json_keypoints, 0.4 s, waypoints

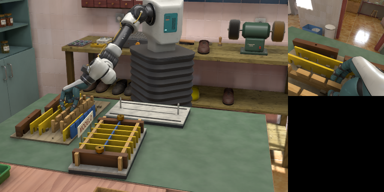R 419 -696 59, 34 -29 -90, -65 -76 0, 19, tips 15 30 124, 23 64 125, 6 63 125, -10 40 66, -21 39 59. Base. Camera 1878 -1023 640, -85 40 -34, 43 90 0
{"arm": {"points": [379.2, -661.9, 166.4, 431.9, -681.7, 58.6, 407.0, -711.1, 58.8], "thumb": [15.1, 30.0, 124.4], "index": [23.4, 63.5, 125.4], "middle": [5.9, 63.5, 124.9], "ring": [-10.0, 39.8, 65.9], "little": [-21.3, 38.9, 59.4]}, "base": [0.0, 0.0, 0.000]}

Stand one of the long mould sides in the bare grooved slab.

{"arm": {"points": [379.1, -663.0, 166.8, 427.8, -686.4, 58.9, 411.0, -706.5, 58.9], "thumb": [15.1, 37.7, 124.5], "index": [23.5, 56.1, 125.6], "middle": [5.9, 57.9, 125.0], "ring": [-10.1, 39.9, 66.7], "little": [-20.9, 39.4, 59.2]}, "base": [0.1, 0.2, 0.001]}
